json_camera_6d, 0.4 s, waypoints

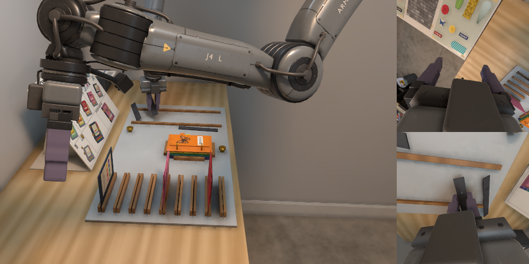R -177 -102 1473, -7 83 55, -96 10 -26, 21. L -212 47 564, -14 98 13, -31 -17 93, 94. Base. Camera 1496, 4 -88 -48
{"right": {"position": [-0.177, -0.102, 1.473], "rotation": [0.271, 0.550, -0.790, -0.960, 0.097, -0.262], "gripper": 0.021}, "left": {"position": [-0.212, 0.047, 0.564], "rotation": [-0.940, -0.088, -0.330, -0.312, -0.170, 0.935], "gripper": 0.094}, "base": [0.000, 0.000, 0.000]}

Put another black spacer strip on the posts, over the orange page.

{"right": {"position": [-0.137, -0.090, 1.378], "rotation": [-0.289, 0.508, -0.811, -0.957, -0.170, 0.235], "gripper": 0.000}, "left": {"position": [-0.212, 0.047, 0.564], "rotation": [-0.940, -0.089, -0.330, -0.313, -0.169, 0.935], "gripper": 0.094}, "base": [0.000, 0.000, 0.000]}
